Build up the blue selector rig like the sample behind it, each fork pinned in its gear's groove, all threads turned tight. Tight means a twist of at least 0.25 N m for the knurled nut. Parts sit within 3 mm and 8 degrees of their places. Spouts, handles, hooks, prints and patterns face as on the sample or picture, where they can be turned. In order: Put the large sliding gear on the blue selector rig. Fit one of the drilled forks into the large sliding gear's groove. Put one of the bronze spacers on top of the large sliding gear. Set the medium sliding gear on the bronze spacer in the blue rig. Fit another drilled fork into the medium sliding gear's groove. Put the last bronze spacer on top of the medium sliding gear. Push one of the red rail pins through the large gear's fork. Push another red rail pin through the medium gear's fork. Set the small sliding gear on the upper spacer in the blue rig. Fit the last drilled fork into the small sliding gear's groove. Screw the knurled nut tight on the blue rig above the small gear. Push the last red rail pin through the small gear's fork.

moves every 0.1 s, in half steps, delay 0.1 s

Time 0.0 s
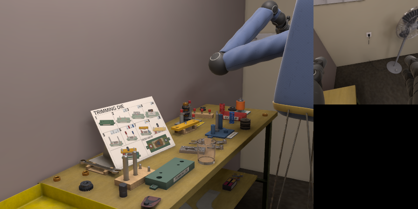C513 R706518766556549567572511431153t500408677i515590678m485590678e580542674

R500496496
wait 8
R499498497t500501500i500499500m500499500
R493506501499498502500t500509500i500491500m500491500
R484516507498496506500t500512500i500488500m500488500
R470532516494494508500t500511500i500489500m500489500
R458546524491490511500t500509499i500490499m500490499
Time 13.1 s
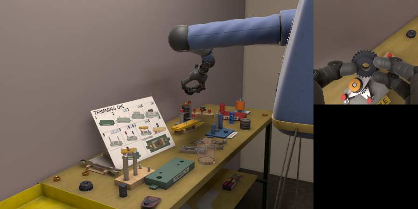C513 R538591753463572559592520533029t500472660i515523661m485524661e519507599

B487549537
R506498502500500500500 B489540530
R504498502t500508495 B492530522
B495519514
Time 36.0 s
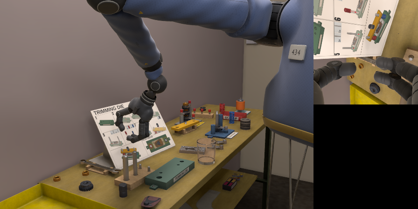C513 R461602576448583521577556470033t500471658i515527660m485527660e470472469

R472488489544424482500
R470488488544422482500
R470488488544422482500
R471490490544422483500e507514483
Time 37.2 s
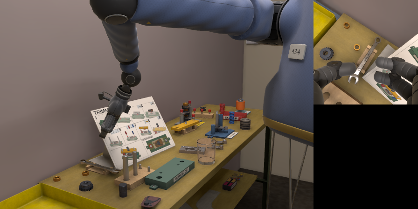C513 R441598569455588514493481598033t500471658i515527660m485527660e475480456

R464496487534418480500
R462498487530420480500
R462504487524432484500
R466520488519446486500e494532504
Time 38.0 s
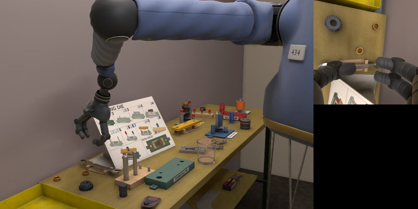C513 R427609565465593509421466550033t500471658i515527660m485527660e475495455

R504584500
R504566500
R504542500
R503520497
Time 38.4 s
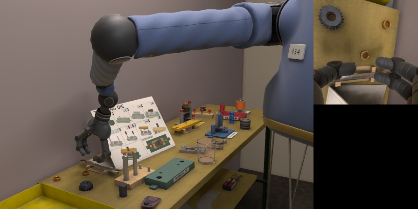C513 R427626565465593509420465550033t500471658i515527660m485527660e474506457

R503506499
hold
hold
hold
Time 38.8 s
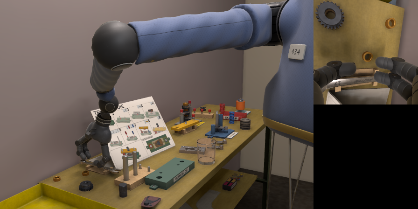C513 R427628565465593509421465550033t500471658i515527660m485527660e475507456

hold
hold
R503496497
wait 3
R496504500500500496500
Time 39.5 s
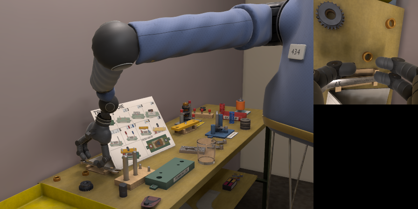C513 R427628565465593509421465550033t500471658i515527660m485527660e475507456

R488514502498500488500
R481528505494500474500
R475534507491500459500
R478536506491500459500e463512580
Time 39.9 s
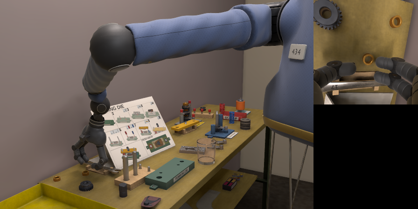C513 R423634566482598505416482551033t500471659i515527660m485527660e470509465

R483532504493500469500e468512571
R493526501496500483500
R502522496t500505500i500496500m500495500
R503514497i500495500
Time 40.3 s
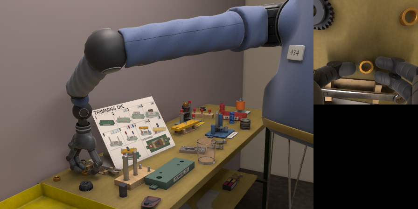C513 R421641566498600502414497551032t500472658i515526660m485526660e466511474

R503510499t500505500i500495500m500495500
R502504501t500503500i500495500m500494500
Rt500502500i500495500m500494500
Rt500502501i500495500m500494500
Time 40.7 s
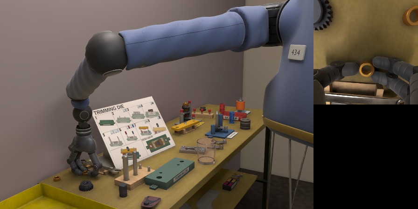C513 R421642566497600502414497551021t500477658i515520660m485519661e466513474

Rt500498501i500495500m500500499
Ri500498499
Rt500502499m500497498
Rt500505498i500497498m500494498
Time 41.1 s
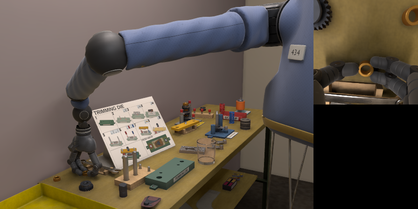C513 R421642566497600502414497551020t500476658i515517660m485519660e466513475

Rt500508497i500495497m500492497
hold
Ri500494497m500493497
Ri500494498
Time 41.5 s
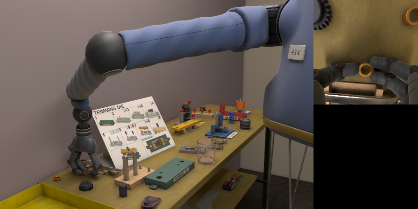C513 R421643566497600502414497551017t500478657i515517660m485518660e466513474

hold
hold
R504492500
R504484500
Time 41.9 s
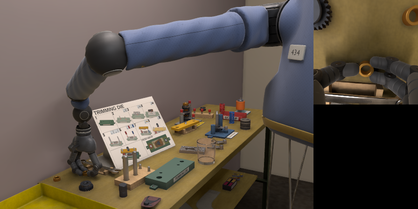C513 R421642566497600502414497551017t500478657i515517660m485518660e466513474

R503466499
R503446499
R503420499501500503500
R504400500503502503500e501442487
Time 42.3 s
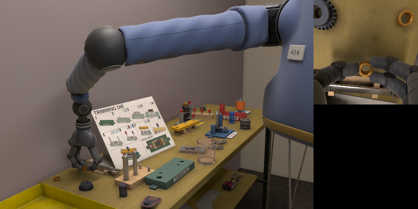C513 R421632566496600502414496551017t500478657i515517660m485518660e467507472

R512384503509504510500e512438466
R518376508516506519500e529442436
R531380515524512531500e545460411
R543390522532518539500e565488390
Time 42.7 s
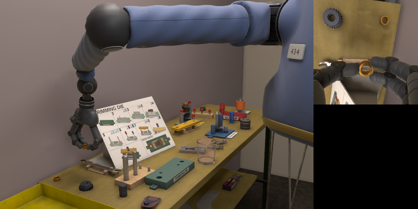C513 R424607569482597513419478554017t500478657i515517660m485518660e473493458

R555404534534524544500e568510392
R568416545531530545500
R580422559522536541500
R591434568510544534500
